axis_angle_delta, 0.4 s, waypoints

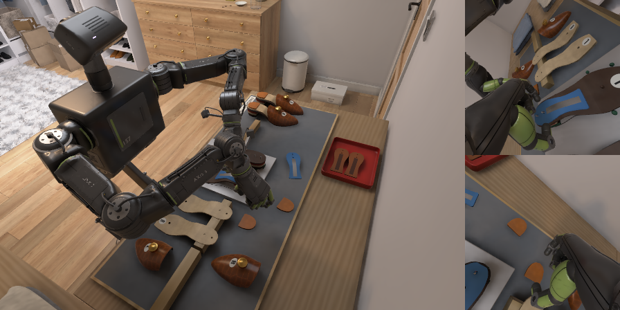R 541 -13 99, -24 1 -97, 97 0 -24, 37, tips 15 11 113, 15 83 114, 6 44 74, -10 40 66, -21 39 59. L 424 96 96, 27 3 -96, -18 98 -2, 28, tips 16 -17 107, 17 -77 108, 6 -43 74, -10 -40 66, -21 -39 60. Base. Camera 757 -474 775, -37 62 -69, 88 47 -5

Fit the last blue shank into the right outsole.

right position: 0.1 -0.7 -0.1; rotation: -0.77 0.60 0.19 0.2; gripper: 3.7; thumb: 0.0 0.1 0.0; middle: 0.0 0.0 0.0; ring: 0.0 0.0 0.0; little: 0.0 0.0 0.0
left position: 4.9 4.4 -0.1; rotation: -0.09 0.06 0.99 28.8; thumb: 0.0 0.0 0.0; index: 0.0 0.0 0.0; middle: 0.0 0.0 0.0; ring: 0.0 0.0 0.0; little: 0.0 0.0 -0.1
base: 0.0 0.0 0.0
